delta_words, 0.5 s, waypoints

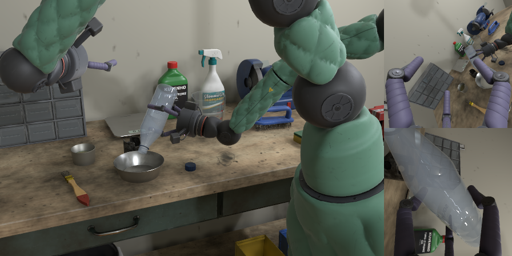R -122 422 1222, -93 -14 33, -14 -70 -70, 86. L -224 174 913, 23 7 97, 92 31 -24, 102. Camera 568, 0 36 93, 100 0 0

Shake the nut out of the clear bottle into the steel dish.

R left 1 up 8 near 4 tipaway 3 tipright 1 close 7 L right 0 tipaway 0
